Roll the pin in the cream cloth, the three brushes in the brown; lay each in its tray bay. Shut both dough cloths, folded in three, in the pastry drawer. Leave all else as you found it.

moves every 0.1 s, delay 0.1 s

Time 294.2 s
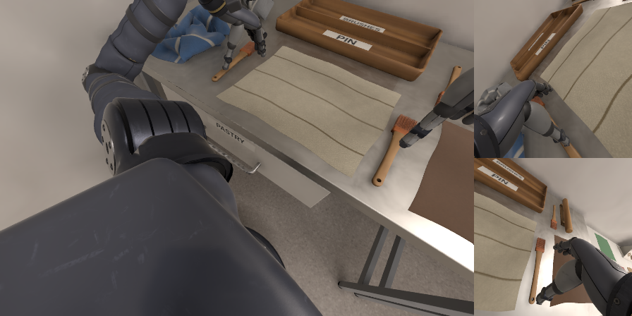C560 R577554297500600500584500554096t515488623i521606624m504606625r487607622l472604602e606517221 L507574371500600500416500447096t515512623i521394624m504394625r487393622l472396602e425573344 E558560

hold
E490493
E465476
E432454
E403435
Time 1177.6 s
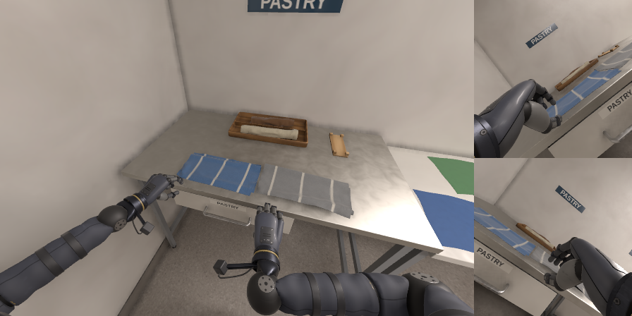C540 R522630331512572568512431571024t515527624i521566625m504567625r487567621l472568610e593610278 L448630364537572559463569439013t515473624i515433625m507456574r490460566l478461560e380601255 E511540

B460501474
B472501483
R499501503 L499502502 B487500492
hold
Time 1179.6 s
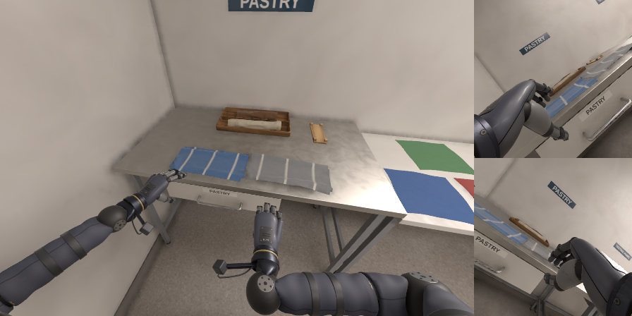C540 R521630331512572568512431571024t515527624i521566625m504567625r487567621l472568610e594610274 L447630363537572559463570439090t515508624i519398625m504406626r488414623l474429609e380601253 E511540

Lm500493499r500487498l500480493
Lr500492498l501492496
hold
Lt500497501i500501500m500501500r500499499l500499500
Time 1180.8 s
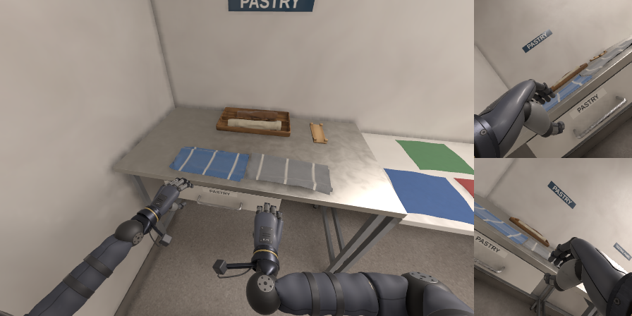C540 R521630331512572568512431571024t515527624i521566625m504567625r487567621l472568610e594610274 L455639360532570564470571437051t515484625i521417625m504419626r488418622l472420610e396619244 E511540

L516516496501495500500t500498500i500505500m500505500r500505500l500503500
L515516496501495499500t500498500i500505500m500503500r500504500
L515516496501495499500t500498500m500502500
L515516497502495500500t501490498i500506499m500504499
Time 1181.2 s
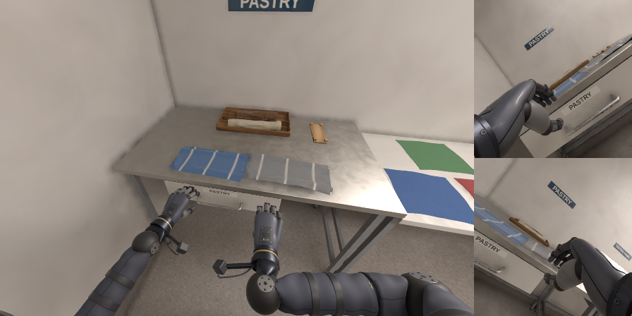C540 R521630331512572568512431571024t515527624i521566625m504567625r487567621l472568610e593610274 L462646359527569567475573436038t515480624i521426625m504427626r488426622l472424609e412629237 E511540

L515516498502495500500t500497499i500502499m500502499
L515516499501496499500t500502500i500500501m500499500
L515516502501496500500i500498501
L515516504501496500500
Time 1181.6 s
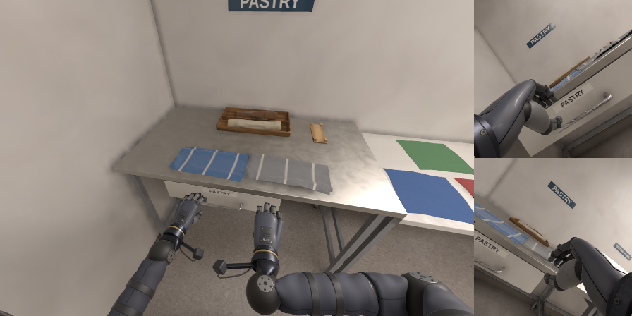C540 R521630331512572568512431571024t515527624i521566625m504567625r487567621l472568610e593610274 L468654358522567571480574436033t515477624i521428626m504428625r488427622l472425609e426634234 E511540

L515516506501497499500
L516516507501497499500
L516515509502496500500
L516515510502496500500
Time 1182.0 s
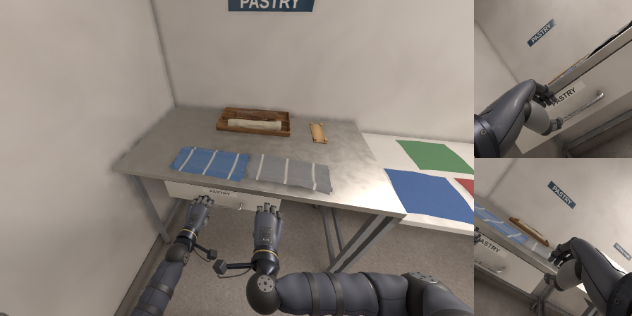C540 R521630331512572568512431571024t515527624i521566625m504567625r487567621l472568610e594610274 L476661361519566573484576436036t515478624i521428626m504427625r488427622l472425609e437636235 E511540

L513513509501497500500
L510510507500497500500
L506506504
hold
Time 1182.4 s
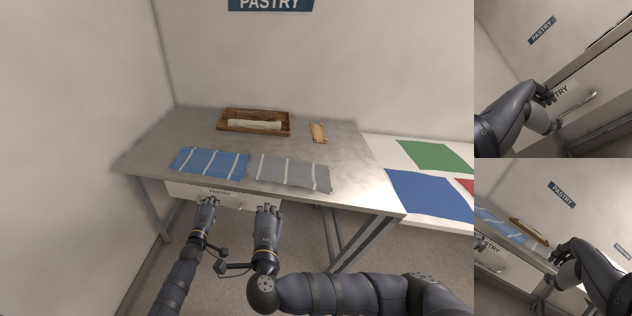C540 R521630331512572568512431571024t515527624i521566625m504567625r487567621l472568610e593610274 L481666365516564575487576437036t515478624i521428626m504427625r488427622l472425609e447638239 E511540

hold
L500499501
L500501502
L500503504
L501506507501500500500
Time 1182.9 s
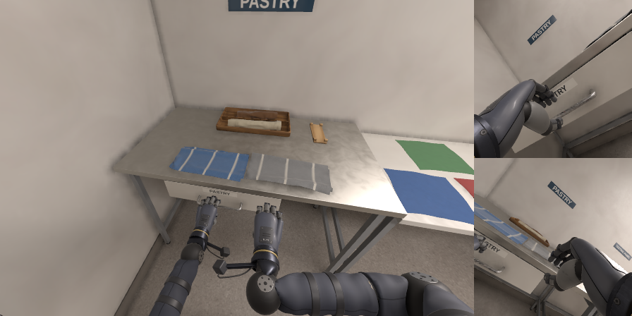C540 R521630331512572568512431571024t515527624i521566625m504567625r487567621l472568610e594610274 L481666365515565575487576437036t515478624i521428626m504427625r488427622l472425609e448638240 E511540

L502508509
L502508510
L502507510
L502508509
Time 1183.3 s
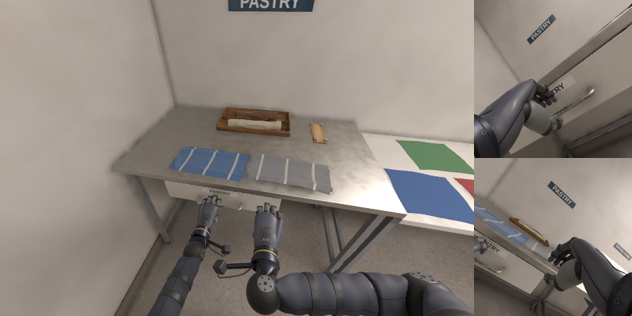C540 R521630331512572568512431571024t515527624i521566625m504567625r487567621l472568610e594610274 L482669369515564575487577437036t515478624i521428626m504427625r488427622l472425609e448638244 E511540

L502507509
L501506507
L501505505
hold
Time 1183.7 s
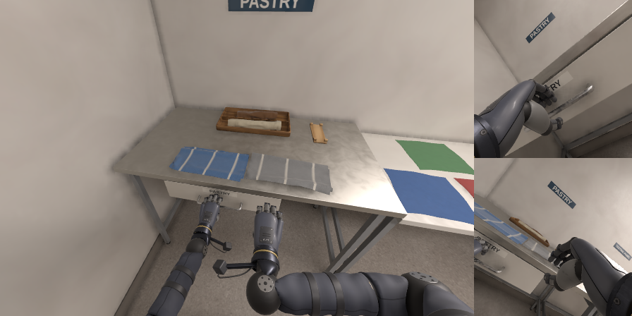C540 R521630331512572568512431571024t515527624i521566625m504567625r487567621l472568610e593610274 L482672373515564575487577438036t515478624i521428626m504427625r488427622l472425609e448638249 E511540

hold
hold
Lt500495500i500506500m500505500r500505500l500504500
hold
Li500507500m500505500r500505500l500505500
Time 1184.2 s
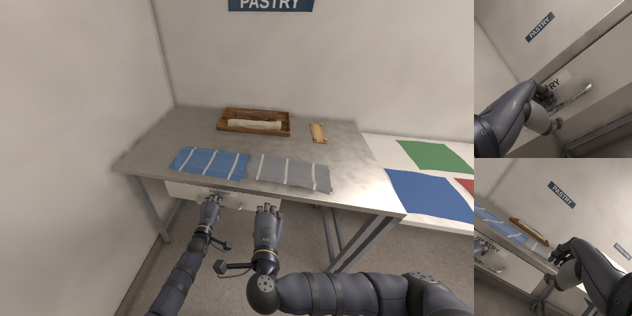C540 R521630331512572568512431571024t515527624i521566625m504567625r487567621l472568610e593610274 L483673374515564575487577437034t515478624i521429626m504428625r488428622l472426609e448638250 E511540

Lt500496500i500507500m500505500r500505500l500505500
Li500507500m500505500r500505500l500505500
Lt500497500i500507499m500505500r500505500l500505500
Lt500496500i500507499m500505500r500505500l500506500
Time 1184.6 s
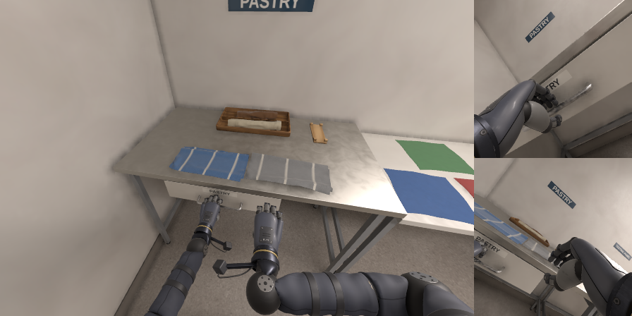C540 R521630331512572568512431571024t515527624i521566625m504567625r487567621l472568610e593610274 L483673374515564575487577437020t515472624i521438626m504435625r488435622l472432609e448638250 E511540

Lt500496500i500506500m500505500r500505500l501506500
Lt500496500m500505500r500505500l501506500
Lt500496500i500499500m500505500r500505500l500506500
Lt500496500i500499499m500505500r500505500l500506500
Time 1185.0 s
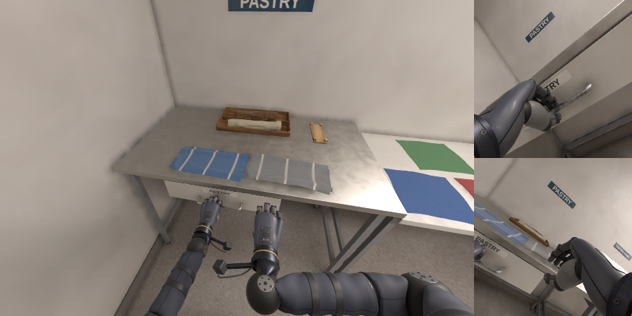C540 R521630331512572568512431571024t515527624i521566625m504567625r487567621l472568610e593610274 L483673374515564575487577437010t515468624i521444626m504442625r488441622l473439609e448638250 E511540

Lt499500500m500505500r500506500l500506500
Lt500495499i500504499m500502499r500502499l500505500
Lt501483494i499509497m500504497r500504498
Lt503473489i499514495m501506496r501505498
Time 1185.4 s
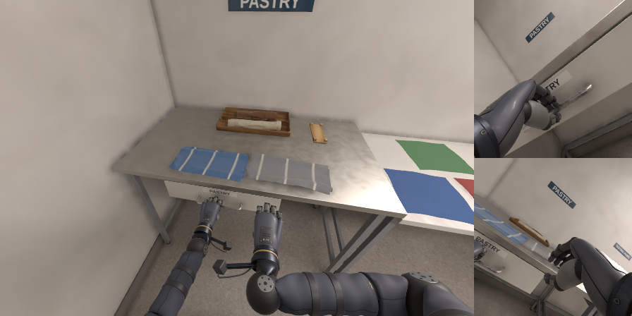C540 R521630331512572568512431571024t515527624i521566625m504567625r487567621l472568610e593610274 L483673374515564575487577438008t515467625i521444625m504445626r487445623l472447610e448638250 E511540

Lt504471487i499515494m501508496r501505498
Li499515494r501506497
Lt503473488l501502499
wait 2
L500499499500500499500
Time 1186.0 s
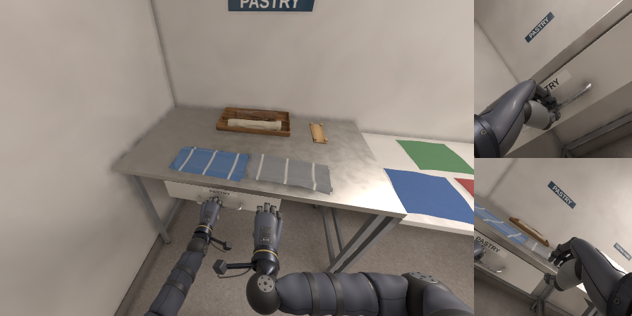C540 R521630331512572568512431571024t515527624i521566625m504567625r487567621l472568610e593610274 L483673374515564575486577438003t515464624i521446625m504446625r488445622l472448609e448638250 E511540

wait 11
Lt503472488r500504498
L499499497
L499499495
L498499493
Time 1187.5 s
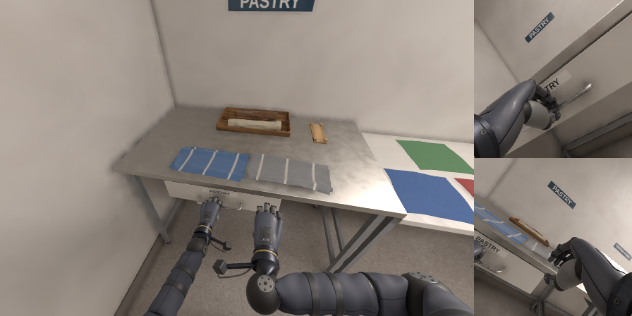C540 R521630331512572568512431571024t515527624i521566625m504567625r487567621l472568610e593610274 L483673373516564575487577438003t515464624i521446625m504445625r487444622l472448609e448638250 E511540

L498499491
L498499488
L497499485
L496499481
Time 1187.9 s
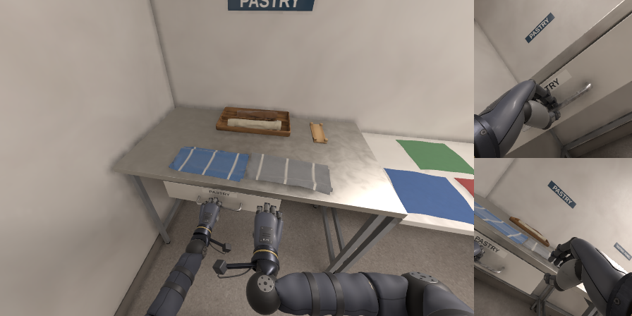C540 R521630330512572568512431571024t515527624i521566625m504567625r487567621l472568610e593610273 L482673371516564575486577438004t515463624i521445626m504444626r487443622l472448609e447638248 E511540

L496499478
L495499477
L495499477
L495499477
